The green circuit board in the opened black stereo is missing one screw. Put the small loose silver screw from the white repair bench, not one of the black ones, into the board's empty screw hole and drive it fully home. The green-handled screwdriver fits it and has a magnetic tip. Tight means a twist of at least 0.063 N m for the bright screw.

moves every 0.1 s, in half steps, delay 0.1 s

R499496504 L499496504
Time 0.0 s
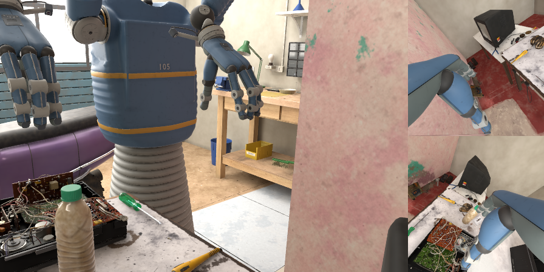C514 R409528433500600500566500425153t526483696i537667699m507668700r478668694e409383524 L517539513500600500434500575154t526517696i537333698m507332700r478331694e543402612

Ri499500500m500497500
Ri496500500m500469498r500484502
Ri493500499m501431477r500434490
R501496504i492500499m503417440r502408454
Ri494501499m503443434r504425417 L501498504
Rm502478456r504468430
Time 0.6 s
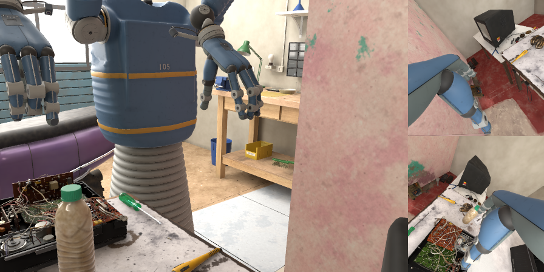C514 R409528433500600500566500425121t526483696i530667698m508592670r478596677e409383524 L517538513500600500434500575154t526517696i537333698m507332700r478331694e543402612

Ri499500500m501495484
Rm501499490r500501491
Rt500501500i500499500
R503500507498496500500t500509502i500491503r500500499
R507504516494492501500t500515502i500487502
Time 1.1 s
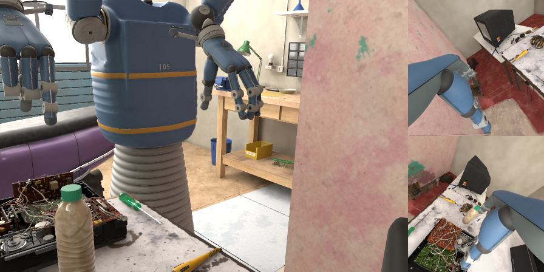C514 R409528433500600500566500425110t527482696i527667698m511570621r482565607e409383524 L517539513500600500434500575154t526517696i537333698m507332700r478331694e543402612

R515514529488482500500t500513501i500483501
R523524545482472501500i500489500
R529532556478464500500i499489500
R532538562474458499500i500488500
R537542565474456499500t500504498i500489500
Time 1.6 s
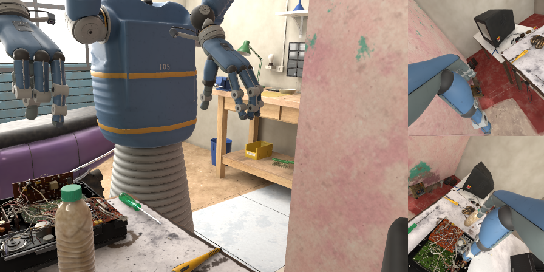C514 R412532438500600492575495434082t527500700i527645700m511570620r482564607e405382524 L518539513500600500434500575154t526517696i537333698m507332700r478331694e543402612

R537544567471454501500t500511500i500489500
R537546567473454501500t500512500i500488500 L500498502
R537546567473452501500t500512500i500489500
R535546567474452499500t500511500i500488500
R535546567474452499500t500511500i501488500
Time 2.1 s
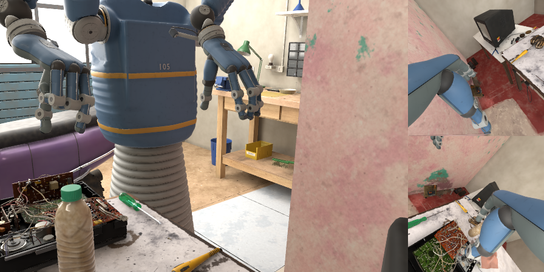C514 R419540448504597475590486460060t527512698i527625700m511570620r482564607e400384521 L517539513500600500434500575154t526517696i537333698m507332700r478331694e543402612

R535548569474454499500t500511500i501488500
R535546567474454499500t500511500i501488500
R535548567473454501500t500511500i500494500
R535546567473452501500t500511500i500495500
R535548567473452501500t500513500
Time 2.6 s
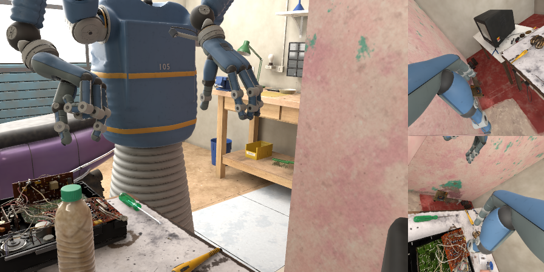C514 R426549459513591460598482491033t527530698i528608700m511570620r482564607e398391513 L517539513500600500434500575154t526517696i537333698m507332700r478331694e543402612

R533546567474452499500t500502500
R533546565474454499500t500508499i501490498m500500497r500500497
R533546565474454499500t500504500i500499500m499500500r500501500
R533548565474454499500i500502500r500500501
R531548564473452501500t500503500i500500499m500500501r500500501
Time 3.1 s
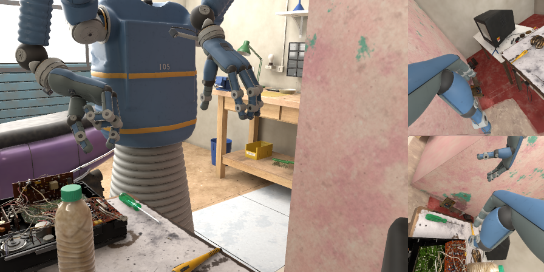C514 R433558470527582450596484524017t527542698i529600699m511570618r482565605e399400503 L517539513500600500434500575154t526517696i537333698m507332700r478331694e543402612

R531548564471452501500t500502500i500502500m500500501
R532548562471452501500i499503501
R530550558474454499500
R527552552474454499500
R525570541476462498500
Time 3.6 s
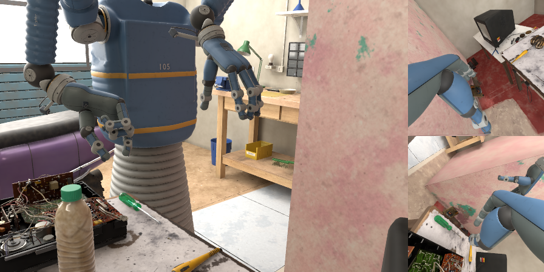C514 R440567481542572445584492554017t527545698i528605700m511570620r482565606e403412495 L517539513500600500434500575154t526517696i537333698m507332700r478331694e543402612

R521594530477474494500
R517604519479488490500
R510596510484496489500
R503568505
Ri501500500
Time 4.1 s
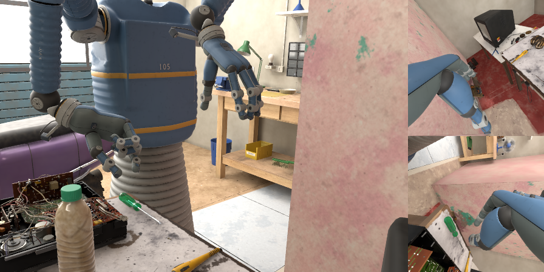C514 R445583486554562443573499568017t527545698i528605700m511570620r482565606e403434484 L517539513500600500434500575154t526517696i537333698m507332700r478331694e543402612

R501514504500498498500
hold
R502498502
R500496502500500500500i499500500
hold
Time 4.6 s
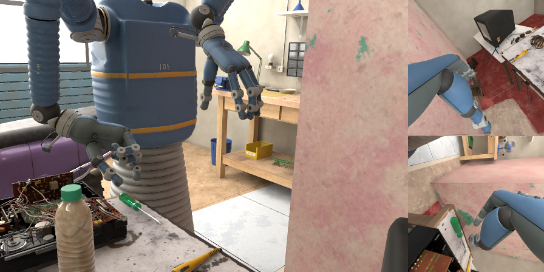C514 R445587486556559442573498568017t527545698i529605700m511570620r482565606e401441481 L517539513500600500434500575154t526517696i537333698m507332700r478331694e543402612

R500496502
hold
R502500502496500497500
R499506504493500495500
R499518504486500487500
R497528506477500480500
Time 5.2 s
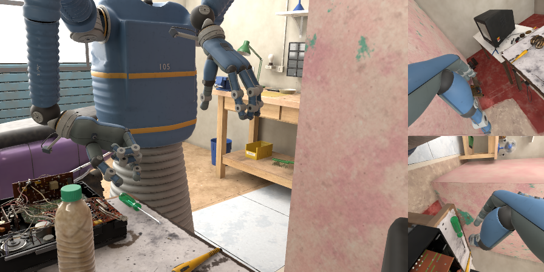C514 R445588486557557441573498568017t527545698i528605700m511570620r482565606e400442481 L517539513500600500434500575154t526517696i537333698m507332700r478331694e543402612

R497538506470500474500
R495542503466500472500
R495544503465500469500
R496544501464500471500
R495544503468500474500
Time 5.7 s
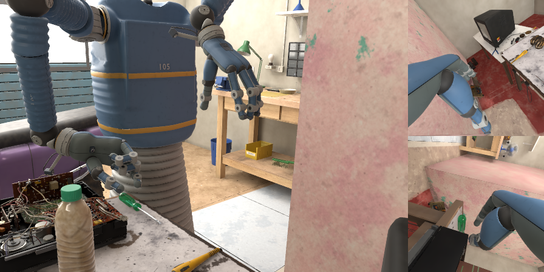C514 R445594486564535432573499568017t527545698i528605700m511570620r482565606e391463476 L517539513500600500434500575154t526517696i537333698m507332700r478331694e543402612

R495544503477500482500
R495546503486500489500
R497546504493500495500
R500542502
R500536502
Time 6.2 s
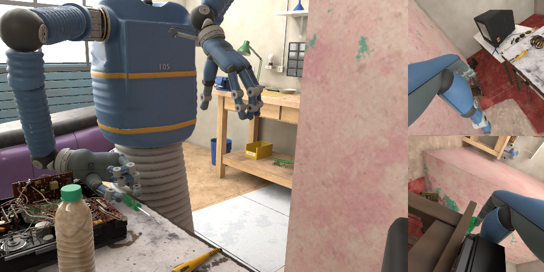C514 R445602485567518428573500568017t527545698i528605700m511570620r482565606e385484476 L517539513500600500434500575154t526517696i537333698m507332700r478331694e543402612

R500524502
hold
hold
hold
hold
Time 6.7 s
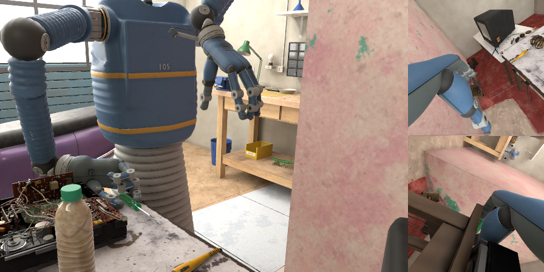C514 R445606485567518428573500568017t527545698i528605700m511570620r482565606e385490477 L517539513500600500434500575154t526517696i537333698m507332700r478331694e543402612

hold
hold
R501496506
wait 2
Ri500501499
Rm499500500
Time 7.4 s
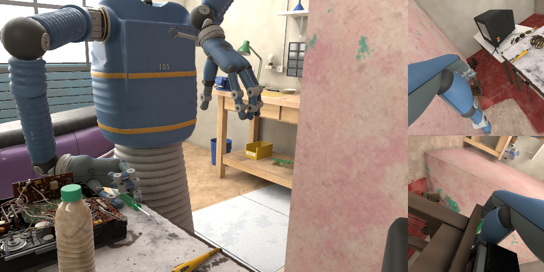C514 R445606486567519428573500568017t527545698i528605700m511570620r482565606e386489477 L517539513500600500434500575154t526517696i537333698m507332700r478331694e543402612

hold
R500496502
Rt500504499i500499500m500500498
Rt501508498i501495499m500499495r500500496
Rt501513497i501490498m501499495r500500495
Rt501511498i501490498m501499495r500500495
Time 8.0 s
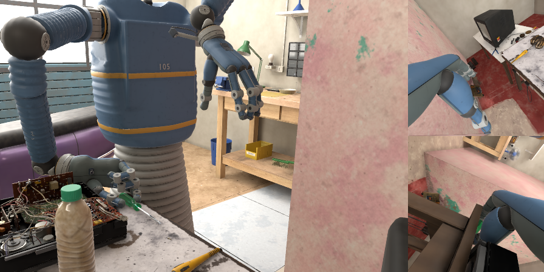C514 R445606486567519428573500568009t527550697i529602699m510570617r482565604e386489477 L517539513500600500434500575154t526517696i537333698m507332700r478331694e543402612

Rt500508498i500492498m501500495r500500495
Rt501508498i501492498m500500495r500500495
Rt501509498i501491498m500500495r500501496
Rm500500495r500501496
Rm500500495r500501496
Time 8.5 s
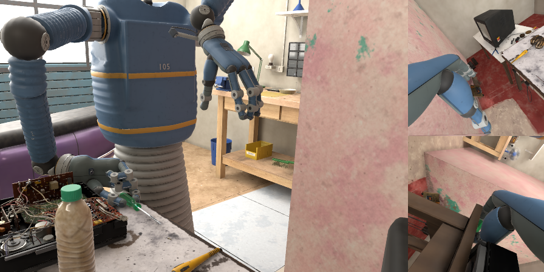C514 R445606486567519428573500568006t527553696i529599699m511570609r482565596e386489477 L517539513500600500434500575154t526517696i537333698m507332700r478331694e543402612

Rt501510498i502490498m500500495r500501496
hold
Rm500501497r500499499
Rr500497501
Rr500497501
Rr500497502
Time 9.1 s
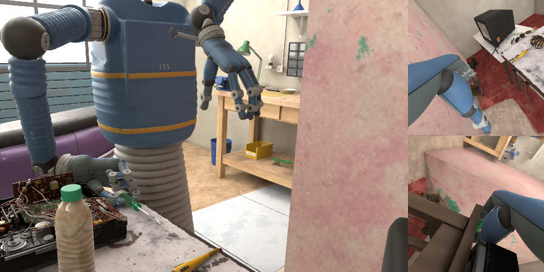C514 R445606486567519428573500568006t527553697i529599699m511571602r482564592e386489477 L517539513500600500434500575154t526517696i537333698m507332700r478331694e543402612

Rr500497502
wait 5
R500476502
R500454500502500502500
R503432492508498510500e522406492
R504418487515498517500e540366493 Le499508492
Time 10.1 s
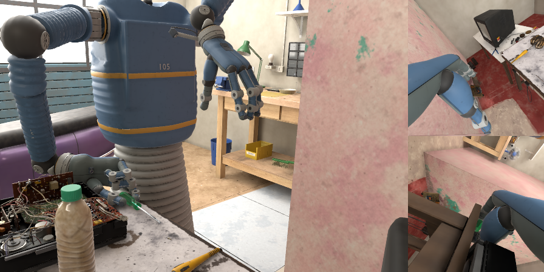C514 R445604486567519428573500568006t527553697i530599699m511571602r482561594e385487476 L517539513500600500434500575154t526517696i537333698m507332700r478331694e543402612

R507412481522496524500
R508410477527496529500
R511408473531496532500
R515408470533498534500
R518408465533498534500
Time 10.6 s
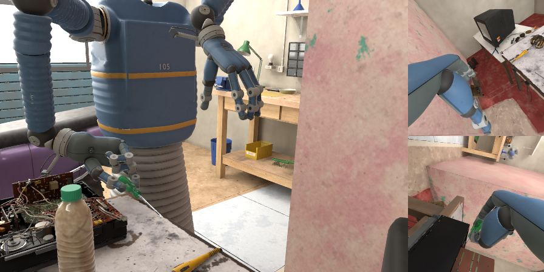C514 R446591483565539435571501571006t527553697i530599699m511571602r482561594e395458477 L518539513500600501434500575154t526517696i537333698m507332700r478331694e543402612

R523408459534498536500
R527410452534498536500
R532414447534498538500
R537418441534498538500
R539420440534498538500
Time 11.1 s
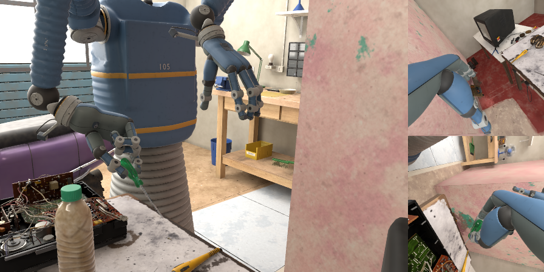C514 R449577476554567449568501573006t527553697i530599699m511571602r482561594e413424490 L517539513500600501434500575154t526517696i537333698m507332700r478331694e543402612

R544426437534498538500
R548430435532498538500
R553436432532498538500
R557442431532496538500
R559448429534496536500
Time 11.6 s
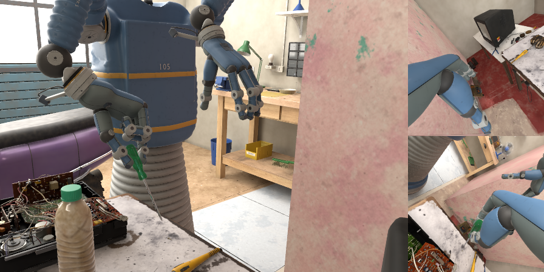C514 R456565466536588468566500575006t527553697i530599699m511571602r482561594e432410507 L517539513500600500434500575154t526517696i537333698m507332700r478331694e543402611

R563454430534496536500
R563460428532498536500
R565468430532498536500
R562476434528498535500
R559482439527498531500
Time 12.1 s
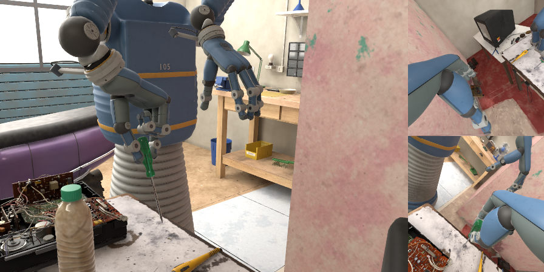C514 R466558453513599492564498577006t527553697i530599699m511571602r482561594e447421509 L517539513500600500434500575154t526517696i537333698m507332700r478331694e543402612

R554490445525498529500
R549496450522498524500
R544502455519498522500
R535512464515498517500
R522526478
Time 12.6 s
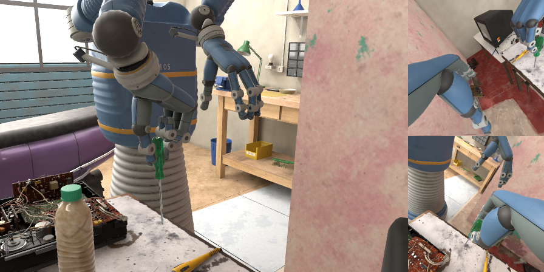C514 R476556443492599510562497578006t527553697i530599699m511571602r482561594e449444500 L517539513500600500434500575154t526517696i537333698m507332700r478331694e543402612

R510534492
R502528500
hold
hold
R499498504
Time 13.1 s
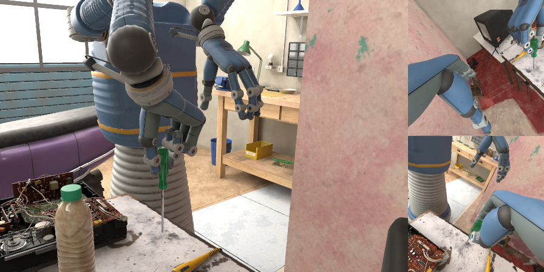C514 R478561440487598515562496578006t527553697i530599699m511571602r482561594e447457495 L517539513500600500434500575154t526517696i537333698m507332700r478331694e543402612

hold
hold
R501500504
R503504505
R507508505
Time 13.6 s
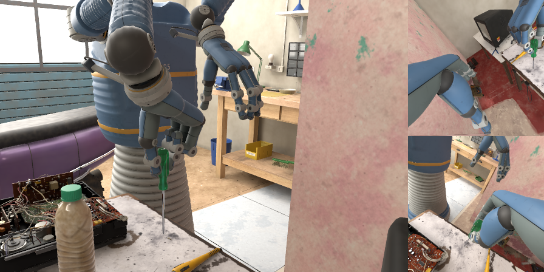C514 R478561439488598514562496578006t527553697i530599699m511571602r482561594e446457495 L517539513500600500434500575154t526517696i537333698m507332700r478331694e543402612

R510508504
R508506503
R508504501
hold
R504498503
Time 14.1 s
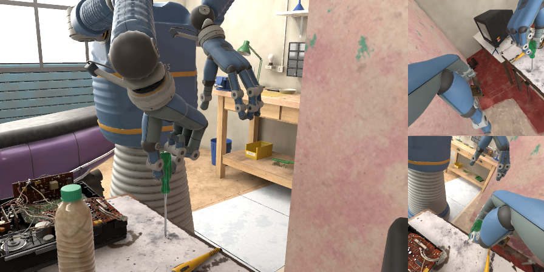C514 R480563439488598514562496578006t527553697i530599699m511571602r482561594e446460494 L517539513500600500434500575154t526517696i537333698m507332700r478331694e543402612

R504496503
R504494503
R503494505
hold
R501492506
